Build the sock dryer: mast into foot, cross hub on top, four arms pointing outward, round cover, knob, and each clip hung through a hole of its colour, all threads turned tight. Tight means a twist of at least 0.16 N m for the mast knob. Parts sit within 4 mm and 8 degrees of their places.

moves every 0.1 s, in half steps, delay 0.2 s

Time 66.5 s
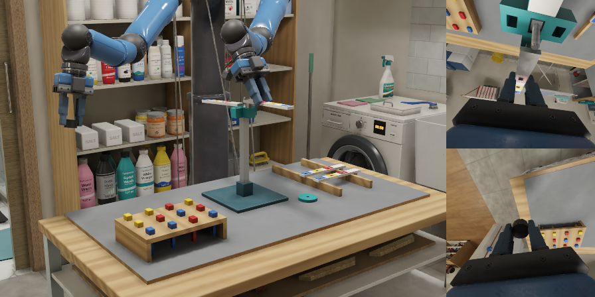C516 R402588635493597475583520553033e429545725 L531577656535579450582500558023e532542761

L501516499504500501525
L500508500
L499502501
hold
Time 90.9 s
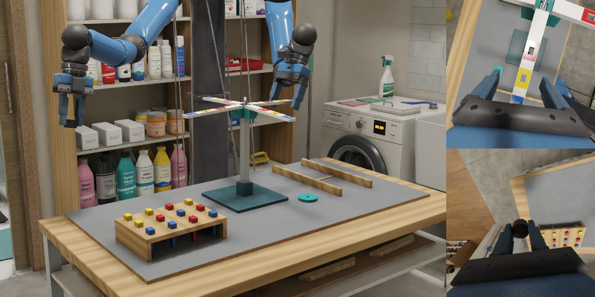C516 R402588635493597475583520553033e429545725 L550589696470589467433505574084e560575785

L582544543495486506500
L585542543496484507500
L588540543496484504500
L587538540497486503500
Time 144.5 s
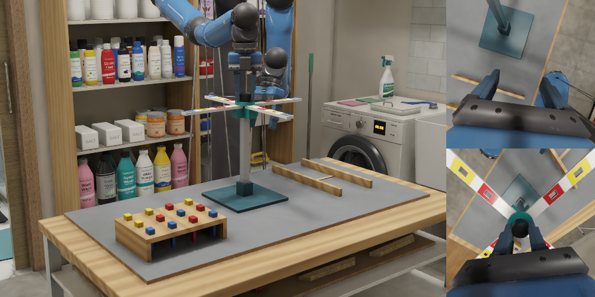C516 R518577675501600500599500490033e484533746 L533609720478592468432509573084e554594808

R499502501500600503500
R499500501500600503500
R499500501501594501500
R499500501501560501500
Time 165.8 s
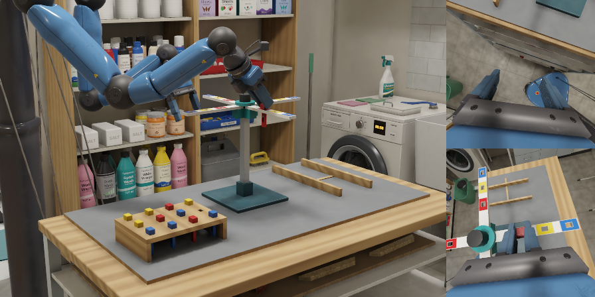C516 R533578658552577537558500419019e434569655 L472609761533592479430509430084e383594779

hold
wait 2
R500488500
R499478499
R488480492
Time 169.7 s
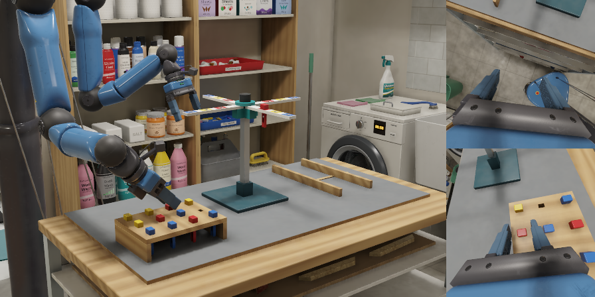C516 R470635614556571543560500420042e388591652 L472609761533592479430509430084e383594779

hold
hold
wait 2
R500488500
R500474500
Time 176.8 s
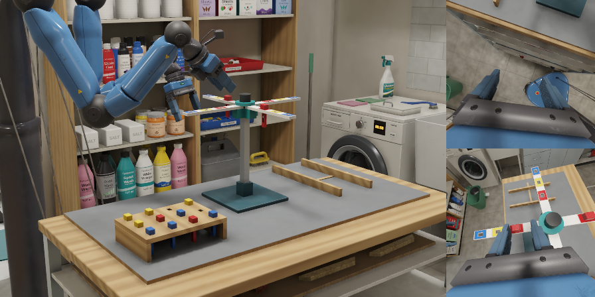C516 R505571685558570542558500419042e414584667 L472609762533592479430509430084e383594779

R471492400504498498500
R470498401505500497500
R469508403504500496500
R469514403504500496500
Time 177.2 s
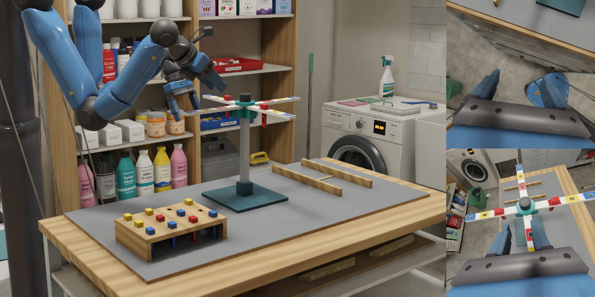C516 R499567663559567545559502419042e411584657 L472609761533592479430509430084e383594779

R467524404504500496500
R466534409504500496500
R465544413502500494500
R464552417502500494500
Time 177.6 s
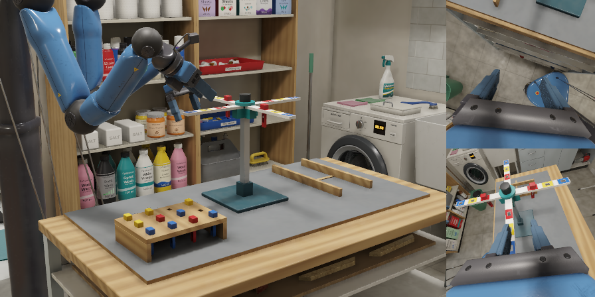C516 R493569645561564547559503419042e406585649 L472609761533592479430509430084e383594779

R463560424
R464564428500500497500
R465568431500500497500
R462572434500500497500
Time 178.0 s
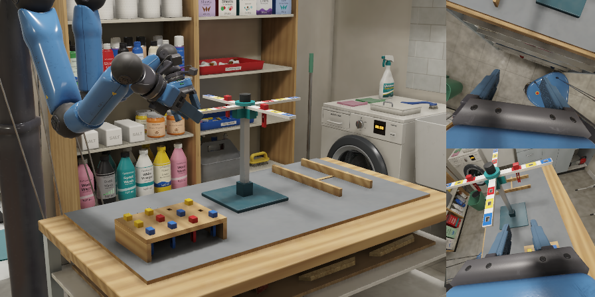C516 R485580625563560549560502420042e398586645 L472609761533592479430509430084e383594779

R464576438
R464580441499500499500
R466582445499500499500
R469582448
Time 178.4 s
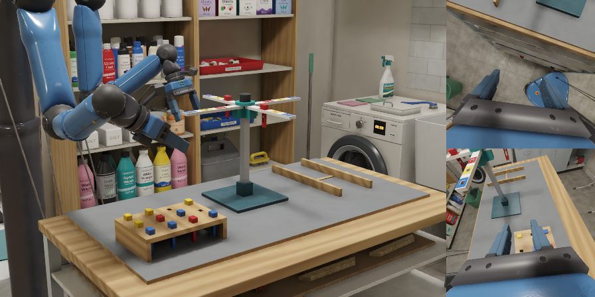C516 R477595611565558549560501420042e393587642 L472609761533592479430509430084e383594779

R473580458500500500500
R478574467
R486562480
R491548486497500500500
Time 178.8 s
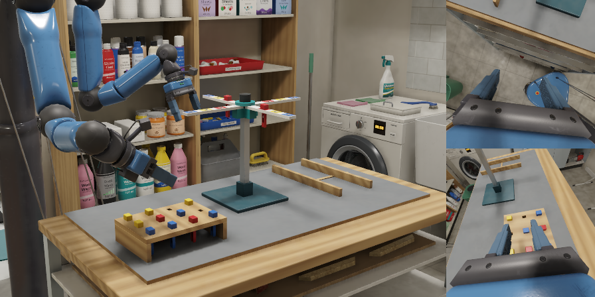C516 R470614599565557550560500420042e391586638 L472609761533592479430509430084e383594779

R495532493
R498520496
hold
R500502500
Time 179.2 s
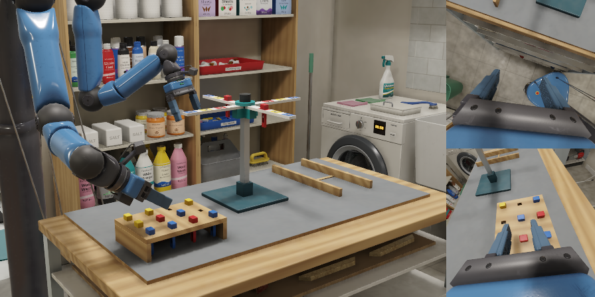C516 R467627594565557550561500420042e391585636 L472609761533592479430509430084e383594779

hold
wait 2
R500504500
R500512500
R501522501
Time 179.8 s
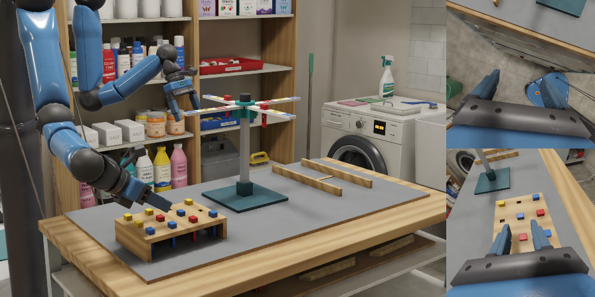C516 R467628594565558549561500420042e391585636 L472609761533592479430509430084e383594779

R500528503
R499524501
R500516500500500500467
R500510500
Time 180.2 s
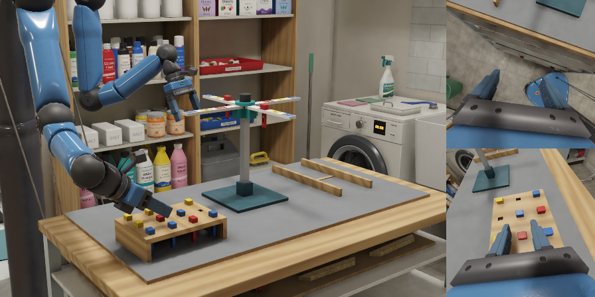C516 R467632594565558549561500420042e392584635 L472609761533592479430509430084e383594779

hold
R500502500
hold
hold
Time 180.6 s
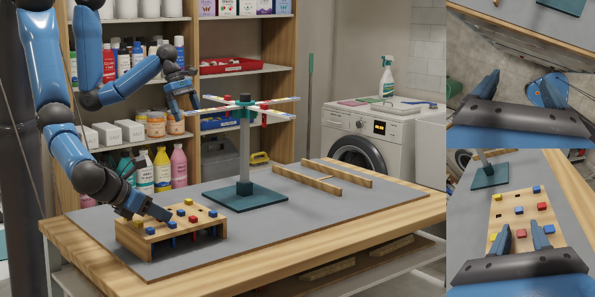C516 R467635595565557550561500420042e392584635 L472609761533592479430509430084e383594779

hold
hold
hold
R500486500
R500472500
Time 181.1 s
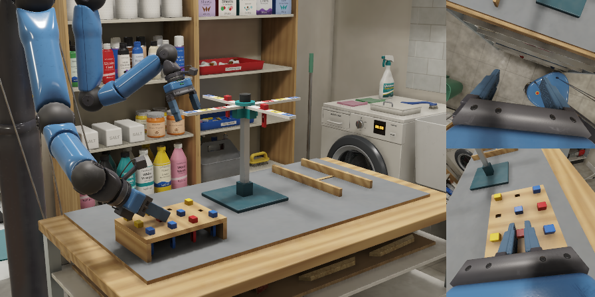C516 R467635594565558549561500420019e392584634 L472609761533592479430509430084e383594779

R499454501
R499440501
R499434501
R500434500
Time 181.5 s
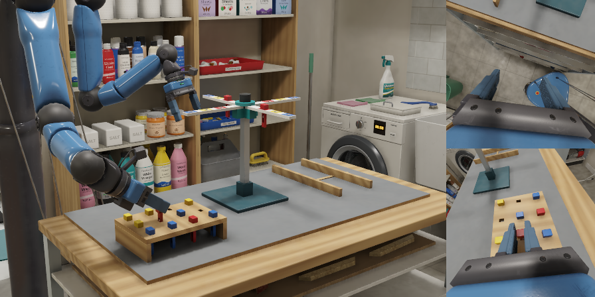C516 R467628594565558549560500420019e392585636 L472609761533592479430509430084e383594779

R501438501494494498500
R505442507484486494500
R511452521468474491500
R517462532454462486500
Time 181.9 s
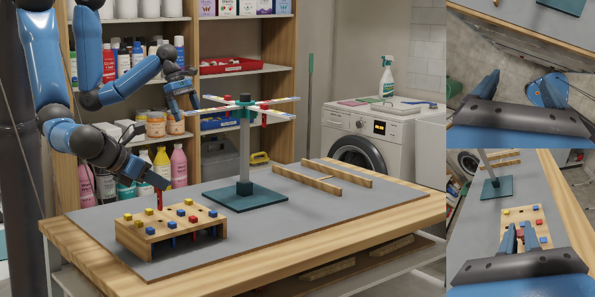C516 R467614595564559549563496422019e391585636 L472609761533592479430509430084e383594779

R523470537445452481500
R526474539441448480500
R526476539439448478500
R525476538441446480500
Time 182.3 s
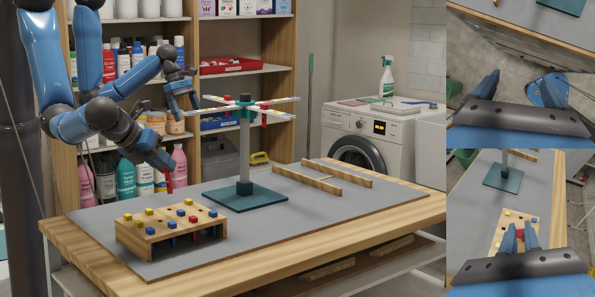C516 R471606601558569544580464452019e394586639 L472609761533592479430509430084e383594779

R525476535441446482500
R526474534440446484500
R525474533440444484500
R523474531440444487500
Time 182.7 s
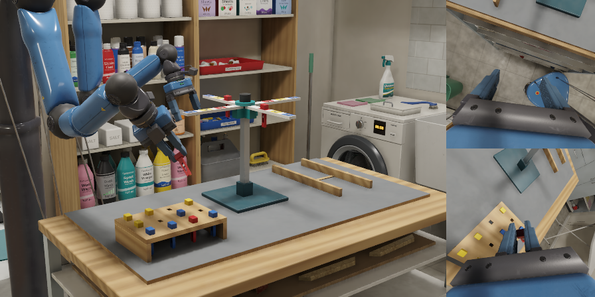C516 R477601610552579532581442509019e397587644 L472609761533592479430509430084e383594779

R523472528440444489500
R523470528439442491500
R523468528440442492500
R521468527440444495500
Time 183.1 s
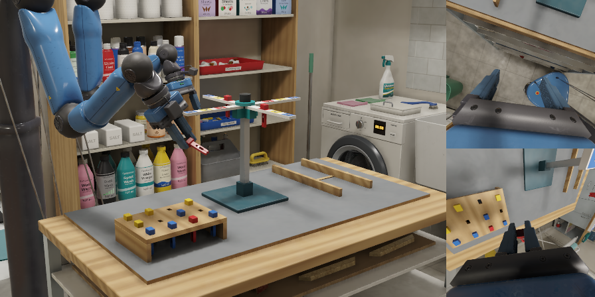C516 R482595616550585515560454565019e400587649 L472609761533592479430509430084e384594779

R521466524438444498500
R520464526438444501500
R520462529438444504500
R520462529438444507500
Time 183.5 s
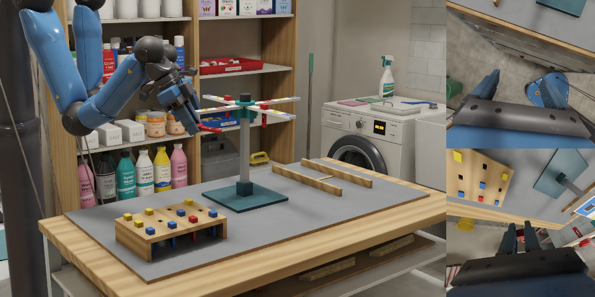C516 R487588622549587496522492597019e403587654 L472609761533592479430509430084e384594779

R519462527440444511500
R519460527440444514500
R519460530437446517500
R517460532437446519500
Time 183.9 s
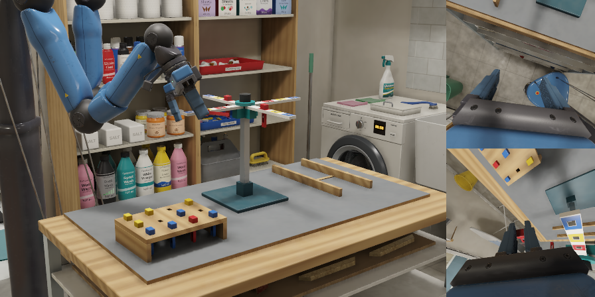C516 R491579628550584477479537590019e408586659 L472609761533592479430509430084e383594779

R518460534439446524500
R516460536439448526500
R517460539439450529500
R515462540442450532500
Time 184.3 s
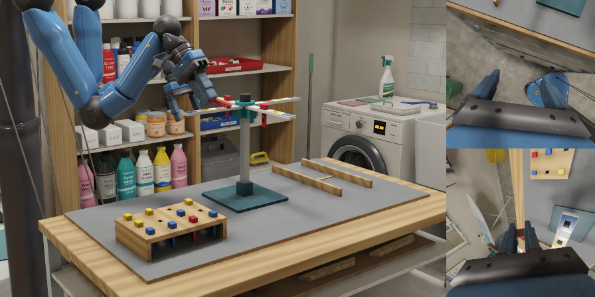C516 R495570635550577459441564549019e412585666 L472609761533592479430509430084e384594779

R515464543441450536500
R516466546443452537500
R516472551444454542500
R516480554446456543500
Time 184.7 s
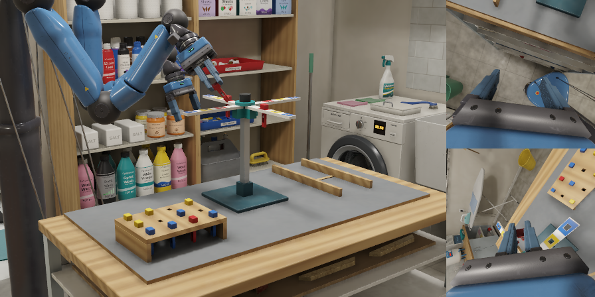C516 R499562645550568446417555493019e417583673 L472609761533592479430509430084e383594779

R513492552450460541500
R511506545457464537500
R508516531470474527500
R502520515481484518500
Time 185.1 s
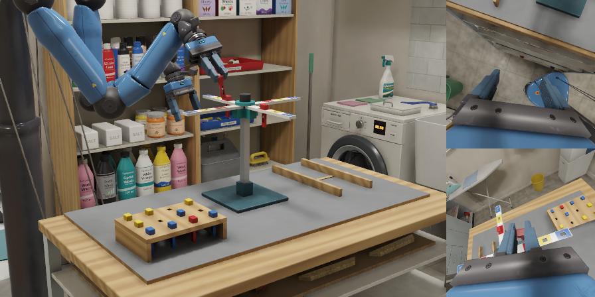C516 R502559656548560436414516451019e419581681 L472609762533592479430509430084e383594779

R500514506491492508500
hold
hold
hold
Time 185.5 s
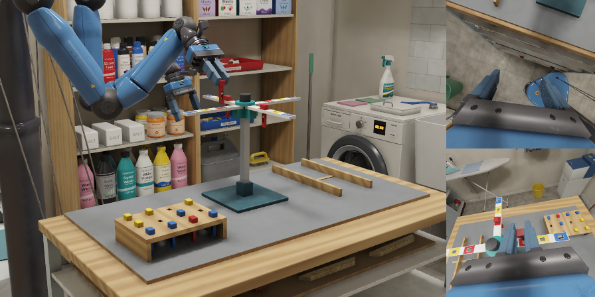C516 R503562659548557434419500441019e417582684 L472609761533592479430509430084e383594779

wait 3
R499502499
R499506499
R499510501
R499512501
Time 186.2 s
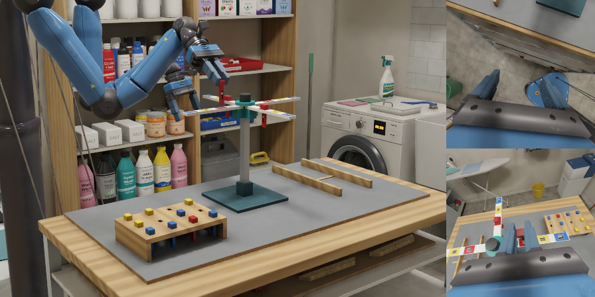C516 R503562659549557434419500441019e416582684 L472609761533592479430509430084e383594779

R500514500
R500512500
R499508499
hold
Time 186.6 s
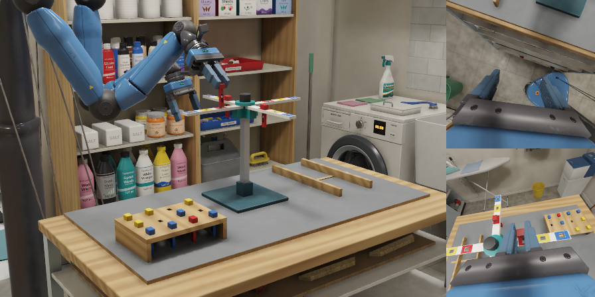C516 R503565659549557434419500441019e415583683 L472609761533592479430509430084e383594779

R501506501
hold
R504504501
R503498500
